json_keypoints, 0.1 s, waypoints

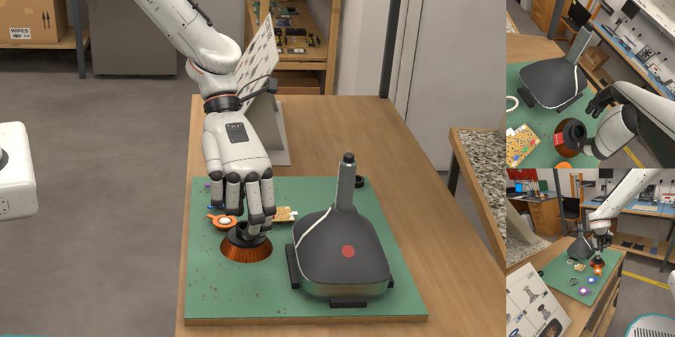R 534 -259 94, -2 0 -100, 2 -100 0, 58, tips 22 27 177, 34 106 178, 9 106 178, -14 57 94, -30 55 84. Base. Camera 173 -1197 720, 33 82 -46, 93 -35 3
{"arm": {"points": [535.7, -259.1, 214.2, 532.8, -220.4, 94.2, 534.5, -298.1, 94.3], "thumb": [21.6, 27.0, 176.6], "index": [33.6, 105.9, 178.1], "middle": [9.0, 106.3, 177.9], "ring": [-14.2, 57.2, 93.8], "little": [-30.5, 55.1, 84.4]}, "base": [0.0, 0.0, 0.000]}

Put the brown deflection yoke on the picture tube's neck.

{"arm": {"points": [542.2, -247.0, 211.4, 540.3, -207.7, 91.6, 541.4, -284.6, 91.1], "thumb": [21.6, 27.4, 176.6], "middle": [8.6, 106.2, 177.9], "ring": [-14.3, 57.3, 94.0], "little": [-30.1, 56.0, 83.3]}, "base": [0.4, -0.4, 0.000]}
